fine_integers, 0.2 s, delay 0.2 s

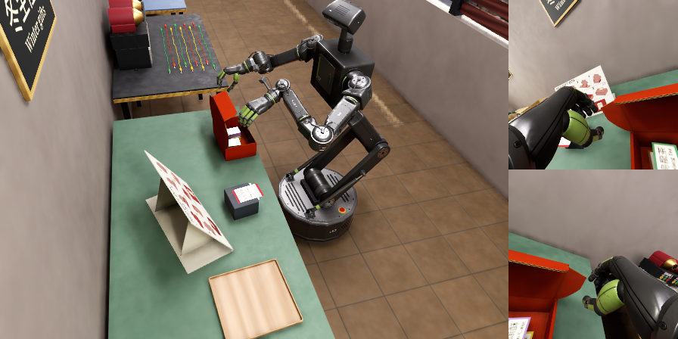R 560 -158 234, 46 9 -88, 85 -33 41, 30, tips 15 24 124, 21 69 126, 4 69 125, -13 69 121, -27 72 109. L 550 146 237, 50 2 -86, -78 -42 -46, 31, tips 15 -24 124, 20 -69 125, 4 -70 125, -12 -70 121, -28 -72 109. Base. Camera 952 1419 1198, -25 -69 -68, -95 31 3
55976,-15796,23381,23191,16867,6509,2981,1549,2449,12421,2142,6939,12569,416,6921,12507,-1285,6950,12149,-2745,7171,10934,54994,14620,23670,-23450,14829,-6180,3062,1528,-2380,12396,2048,-6933,12527,411,-6950,12510,-1205,-6964,12101,-2759,-7215,10899,0,0,0

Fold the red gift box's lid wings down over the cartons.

58831,-17213,22737,24625,19667,5444,2946,1532,2389,12498,2145,6935,12571,418,6921,12503,-1258,6875,12075,-2739,7188,10934,56678,17214,23740,-25403,16430,-3585,3005,1522,-2442,12379,2043,-6853,12496,412,-6956,12507,-1209,-7045,12105,-2750,-7222,10896,5,7,-1
